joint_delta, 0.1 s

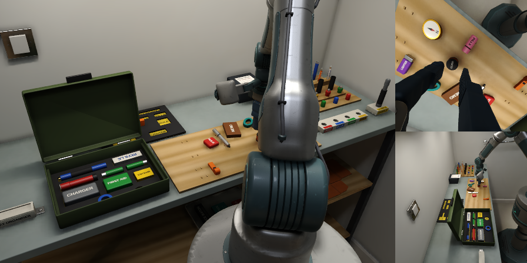R joints 33 38 104 0 38 -51, 485 -299 940, 0 0 -100, -31 95 1, 37. Torso joints 244. Base. Camera -265 309 1572, 73 -37 -57, -44 -90 2

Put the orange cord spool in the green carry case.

R506522493493484515500 B500500500
